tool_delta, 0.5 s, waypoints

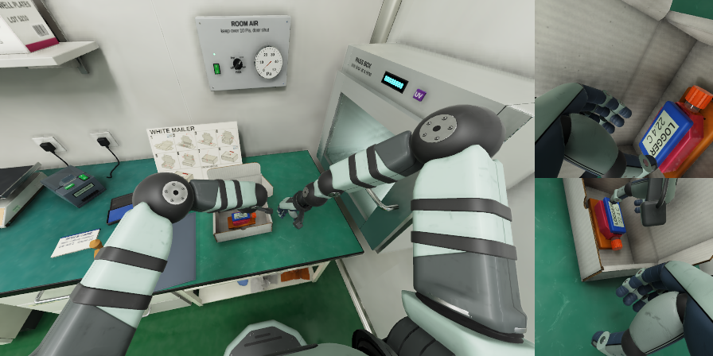R 78 579 352, 13 99 -11, -73 17 67, 44, tips 13 11 104, 17 68 105, 3 68 105, -11 69 102. L -114 612 415, -27 96 -6, 22 0 -98, 47, tips 12 -10 105, 18 -69 106, 3 -69 106, -10 -69 102. Base. Camera 1492, 0 72 70, 100 0 0

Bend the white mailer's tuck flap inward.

R501515466495502504501t500499500i500500500m500500500r500500500 L498499494512508507479t500488500i500512500m500512500r500512500 B500500500
